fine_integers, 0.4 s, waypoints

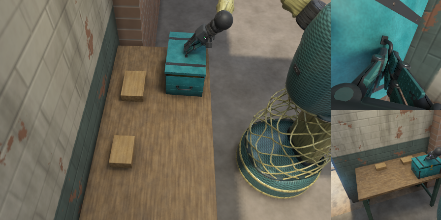R 663 -249 206, 65 -13 -75, 73 -16 66, 6. Camera 902 853 1191, -6 -59 -81, -99 11 0
66309,-24939,20650,19620,15801,6065,634

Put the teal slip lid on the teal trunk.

66197,-24925,19797,19619,15811,6063,49
